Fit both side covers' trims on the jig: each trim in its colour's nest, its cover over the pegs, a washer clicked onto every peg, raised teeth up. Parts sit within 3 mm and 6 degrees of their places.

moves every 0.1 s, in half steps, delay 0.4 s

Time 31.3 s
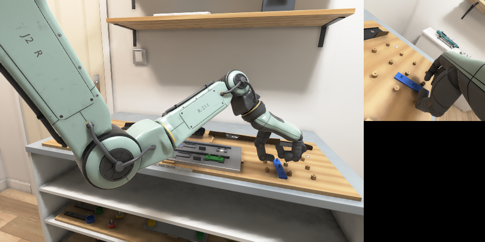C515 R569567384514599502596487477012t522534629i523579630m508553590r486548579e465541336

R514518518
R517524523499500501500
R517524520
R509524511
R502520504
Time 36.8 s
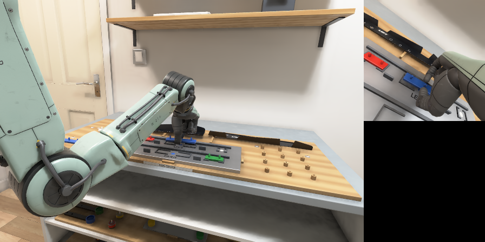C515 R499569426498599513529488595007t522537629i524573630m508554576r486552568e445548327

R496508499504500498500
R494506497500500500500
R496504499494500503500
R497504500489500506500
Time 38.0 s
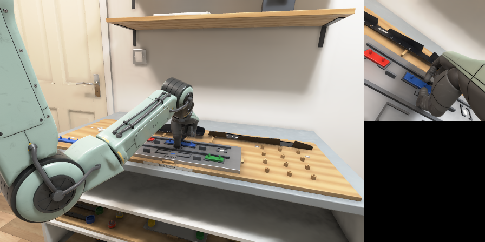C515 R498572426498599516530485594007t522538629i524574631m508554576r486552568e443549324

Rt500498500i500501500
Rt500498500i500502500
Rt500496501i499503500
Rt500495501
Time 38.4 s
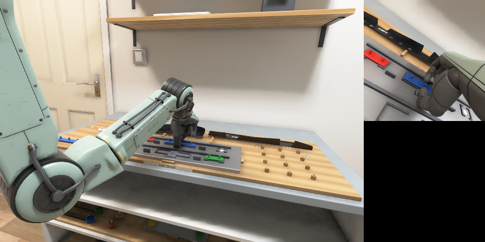C515 R498572426498599516530485594008t522537628i524574631m508554576r486552568e443549324

hold
Rt500495500i500501500
R500498497
R500486497t499495501
R493472502500498500500t499495501
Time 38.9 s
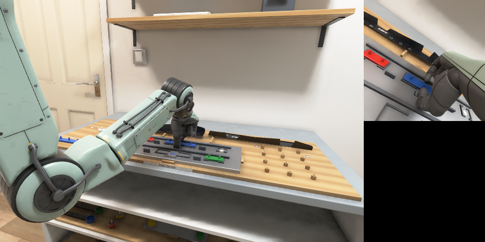C515 R498572426498599516530485594011t522535628i523577631m508554576r486552568e443549324

R471468517500492500500t500499501i500501500m500499503r500499503
R445476534500484500500t500503500m500499508r500497507
R426490546500478500500m500498509r500497508
R418498550499474501500m500499508r500498507
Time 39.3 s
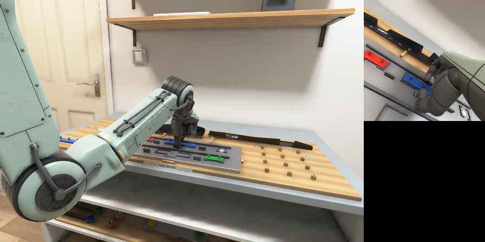C515 R498569426498599516530486594016t522531629i523578631m508554576r486552568e444548325

R415500550499472501500m500500506r500499505
R415498553500472500500
R415500553500474500500r500500502
R415498553500474500500m500500501
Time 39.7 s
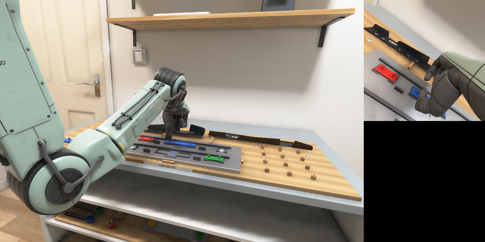C515 R483566435496599514515486598013t522533629i523579631m508552585r486549576e444548329

R413500551499474501500
R415498553500474503500
R416500551501474501500
R418500550500474500500
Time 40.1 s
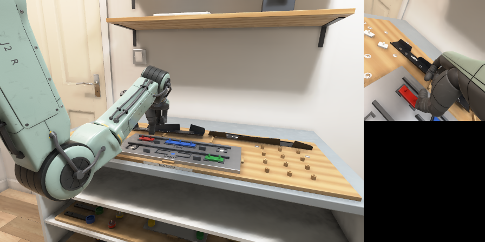C515 R464566446494599512494487599013t522534629i523579631m508552589r486548579e443546337

R422500548500474500500
R431502543501478501500
R451508531501484501500
R468510520501490501500
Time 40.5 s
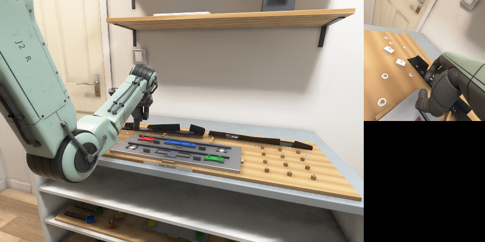C515 R447566456492599510477488597013t522534629i523579631m508552589r486548579e442543346

R485508508
R496502502
R501500499500500500500
hold
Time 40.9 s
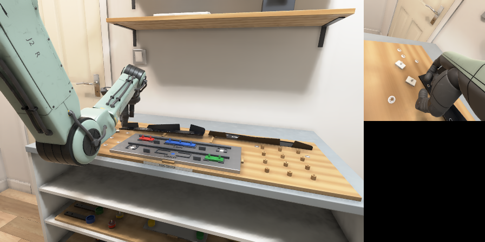C515 R433567465491599509462489592013t522534629i523579631m508552589r486548579e440541353

hold
R490508502
R479516503
R473524500
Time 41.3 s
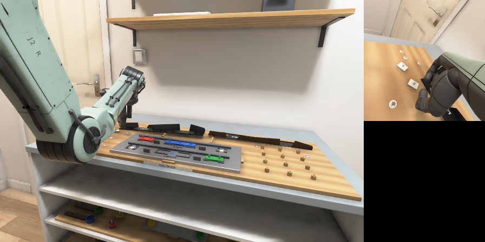C515 R433568465491599509462488592013t522534629i523579631m508552589r486548579e440541353

R475526501
R485524502
R494520500501500501500
R500512500
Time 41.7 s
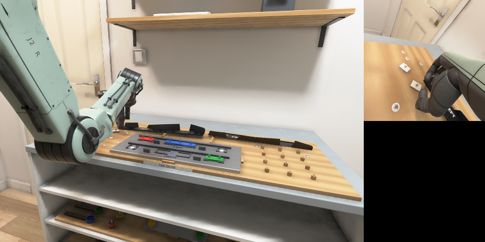C515 R428572465491599509462488592013t522534629i523579631m508552589r486548579e438541353

R501504499
hold
hold
Rt500502500i500498500
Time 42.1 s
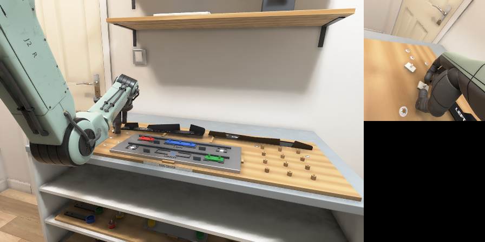C515 R427575465490599509462488592013t522534629i523579631m508552589r486548579e438542351

Rt500505500i500495500
hold
Ri501495500
Ri501495500
Rt500497499i500498499
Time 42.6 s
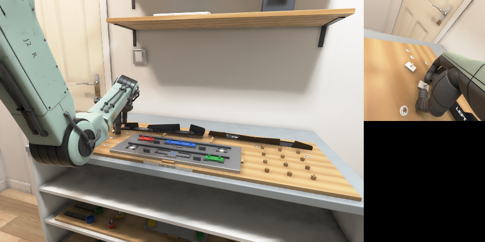C515 R427575465490599509462488592008t522537629i523576631m508552589r486548579e438542351

Rt501500499i501497498m500500498r500500498
Rt501502498i500497497m500500496r500500496
hold
Rt500505499i500496499m500500496r500500496
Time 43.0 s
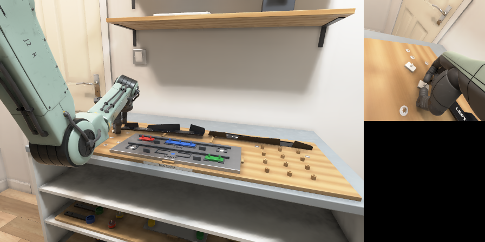C515 R427575465490599509462488592007t522536629i524573631m508552589r486548579e438542351

Rm500500496r500500497
Rm500500496r500500497
R500498500m500500496r500501497
R501482499m500500496r500501497
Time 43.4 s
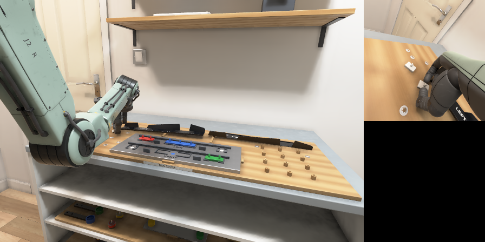C515 R427575465490599509462488592007t522537628i524573631m508552584r486549575e438542351

R504466496500504500500
R517460472500512500500m500500497r500501497
R531462445500522500500
R544476424500530500500m500501498r500501498
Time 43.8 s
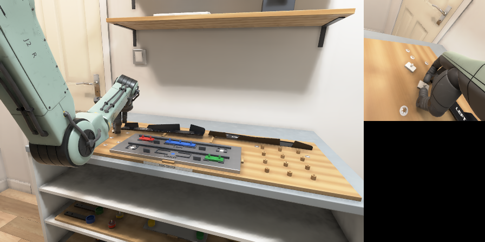C515 R427574465490599509462488592007t522537629i524573631m508552580r486549571e438542351

R552492412500534500500
R555502409499536499500
R555502409497536500500
R555502409497536500500
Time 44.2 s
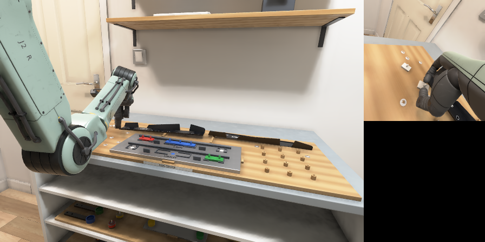C515 R433566455492599511477487596007t522537629i524573631m508553577r486550568e437545342

R555502409499536499500
R551504414499534499500
R546508423499530499500
R534514444499522499500
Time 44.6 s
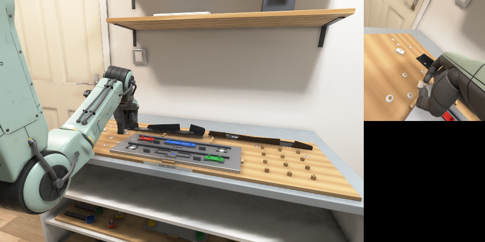C515 R446566435494599513504487599007t522537629i524573631m508553576r486551568e435549322

R521518465499514499500
R510512482497508500500
hold
R500500500
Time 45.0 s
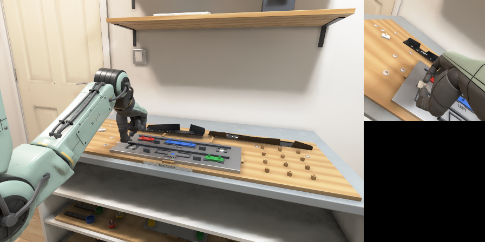C515 R455567419497599514525487596007t522537629i524573631m508553576r486551568e430550306

hold
R500500500501500499500
R501504501505500491500
R503506500509502484500
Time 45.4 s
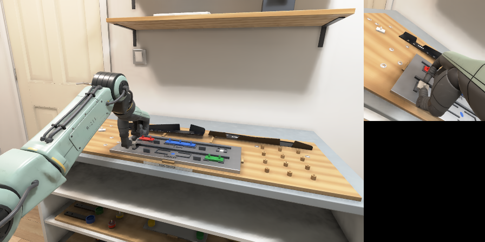C515 R457569417498599513529488595007t522537629i524573631m508553576r486551568e430550304

R501510499511502485500
R499510499508500491500
R496508496
R494506497500500500500
R496504499495500506500
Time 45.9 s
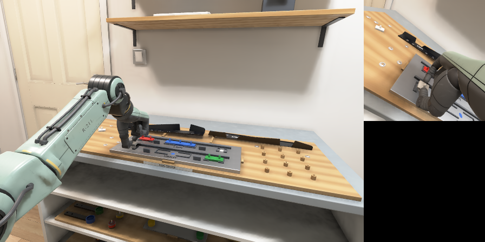C515 R457570417507598518528480594007t522537629i524573631m508553576r486551568e429549299

R499504499491500513500
R501504501492500515500
R503504500496502513500
R503502500498502509500
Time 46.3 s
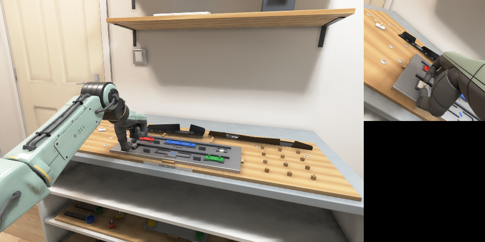C515 R457571417507598519528479594007t522537629i524573631m508553576r486551568e429549297

hold
hold
Rt501503499i501496498r500501499
Rt500501499i500499499r500501500
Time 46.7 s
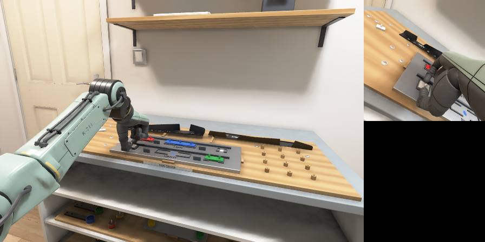C515 R456572417497599515530487594007t522538629i524573631m508553576r486551568e429549301

Rt500499500i500501500r500499500
Rr500499501
Rt500498500i500501500
Rt500498500i500502500
Rt500496500i499504500
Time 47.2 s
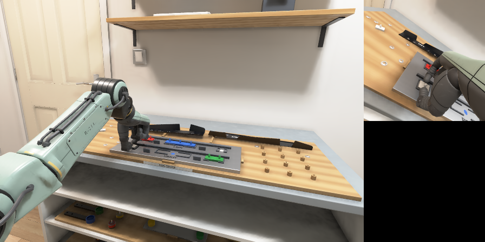C515 R457572417497599514530487594007t522538628i524573631m508553576r486552568e429549302

Rt500497500i499505500
Rt500499500i499506500
Ri499506501
R500496503
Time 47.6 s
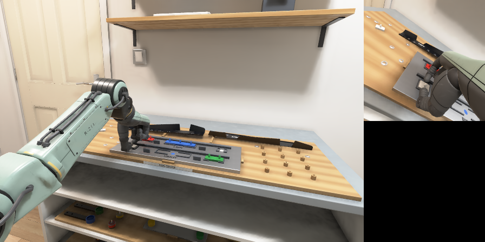C515 R456572416497599514530487594010t522535628i524574631m508553576r486550568e429549301

R496482504i499506502
R485472505i499502501m500500501
R454480509i500499500m500499506r500499505
R424492515i500498499m500498509r500498507
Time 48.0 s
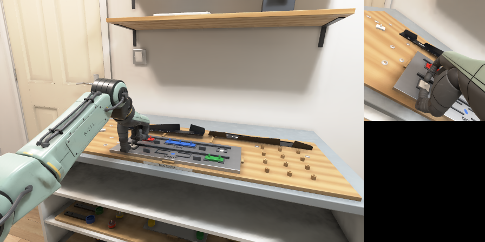C515 R456572416497599514530487594013t522534628i523579631m508553576r486550568e429549301

R409498520499498499500i500498499m500499509r500498508
R403500521m500500507r500499506
R402500522r500500504
R399500522i500499500m500501503r500500503
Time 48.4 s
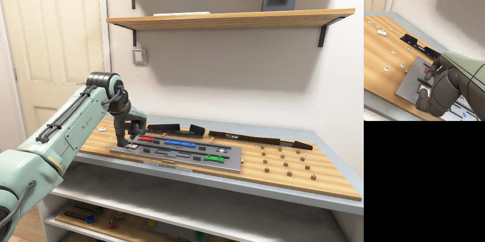C515 R447568419497599514530487594013t522534628i523580631m508552582r486549572e431550303

R398500521500498500500
R398500521
R403500521
R413500519
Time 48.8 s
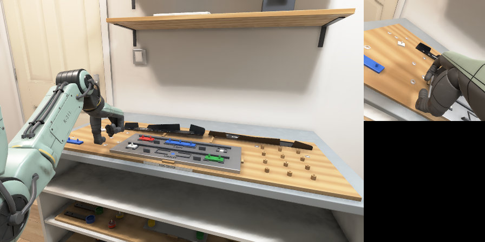C515 R428568423498599514530487595012t522534628i523579631m508552588r486548578e433550307

R433498515
R457498509
R478500504
R493500502500500500500
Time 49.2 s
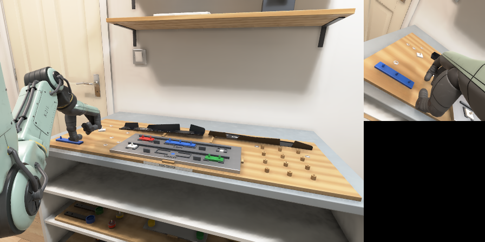C515 R404568428499599514529487595012t522534628i523579631m508553589r486548580e430550317

R500500500
hold
hold
R495508506
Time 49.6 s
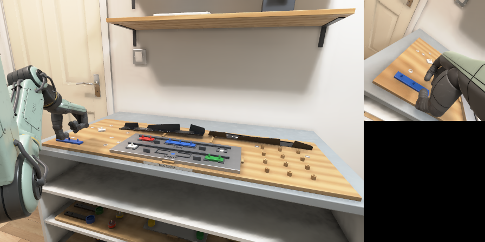C515 R398568429499599514529487595012t522534628i523579631m508553589r486548580e428550320

R485516514497498500500
R480520517
R481522518
R488524511
R496520502
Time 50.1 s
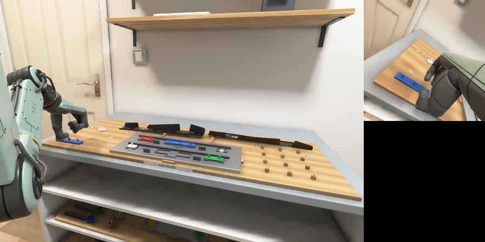C515 R397569430499599513529488595012t522534628i523579631m508553589r486548580e427549321

R500512500
hold
hold
hold
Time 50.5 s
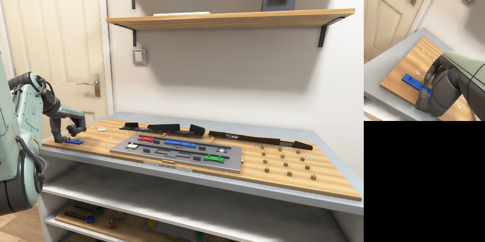C515 R393574433499599512528489595012t522534628i523579631m508553589r486548580e426549323

Rt500502501i500496500
R501500499t501504500i501495500
Ri501495500
Rt500503500i501495500
Rt500502500i501495500
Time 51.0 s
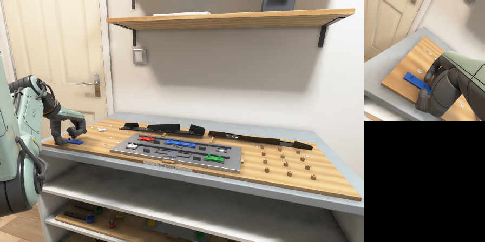C515 R393575433499599512528488595012t522534628i523579631m508553589r486548580e427549323

Rt500499500i500498499
Rt500501498i500497497m500500497r500501497
Rt500502498i500496497m500499496r500500496
Rt501505498i501495498
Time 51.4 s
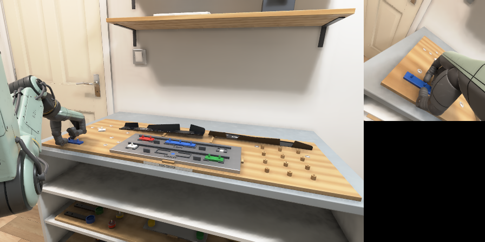C515 R393575433499599513528488595007t522537629i524573631m508553589r486548580e427549323

Rt500505498m500500496r500500497
Rm500500496r500500497
Rm500500496r500500497
R500492500m500500496r500501497
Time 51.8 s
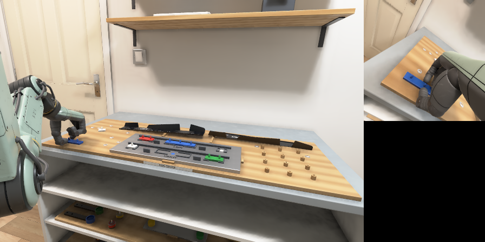C515 R393575433499599512528488595007t522537628i524573630m508552586r486549577e427549323

R500474500m500500496r500501497
R511456497
R535446491m500501497r500501497
R563452484
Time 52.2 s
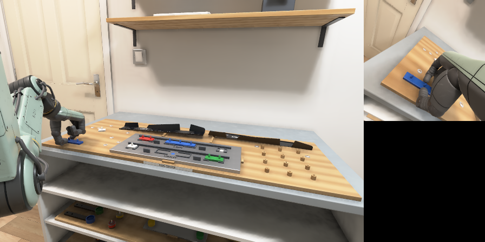C515 R393575433499599512528488595007t522537629i524573631m508552581r486549573e427549323

R587476476
R599494474m500501499r500501498
R605500473
R605500473
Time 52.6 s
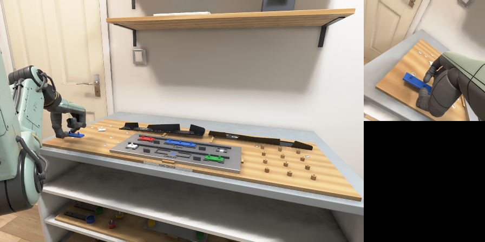C515 R399565432499599513528488595007t522537629i524572631m508553578r486550570e428549322

R603500472
R602500473
R601500472
R599500474
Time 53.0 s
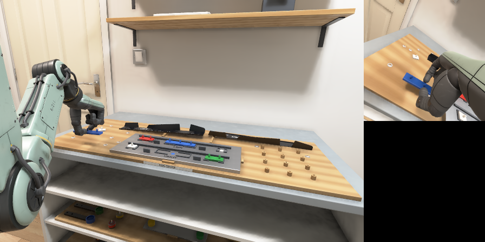C515 R423564425498599512528489595008t522537629i524572631m508554576r486551567e432550312

R598500475
R599502474
R599502474
R599500474
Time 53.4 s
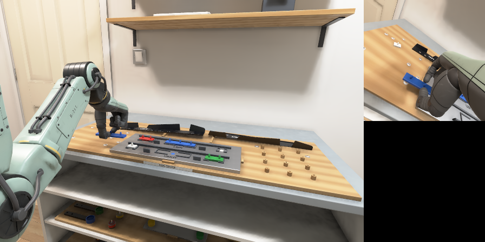C515 R443564419498599513528489595008t522537629i524572631m508554576r486551567e431550306

R601500472
R601502472
R595510475
R583518480
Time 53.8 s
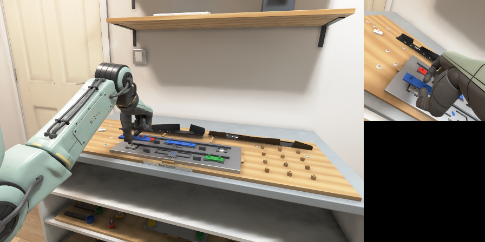C515 R465564414498599513528488595008t522537629i524572631m508554576r486551567e430550308

R557524484
R533522490
R514514496
hold
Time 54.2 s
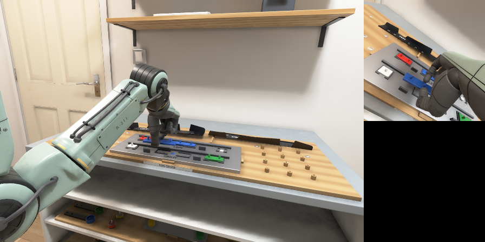C515 R486565408498599513528488595008t522537629i524572631m508554576r486551567e433550313

hold
R500500500501500499500
R500502497511504497500
R501506496519506493500
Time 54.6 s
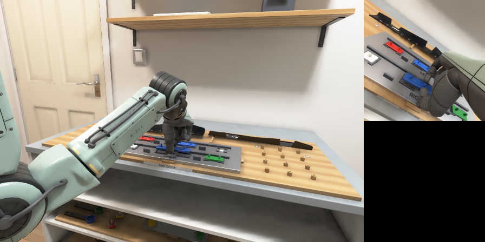C515 R493569406498599513528488595008t522537629i524572631m508554576r486551567e434550313

R500508494517504493500
R500508497511502497500
R497508497
R494506497
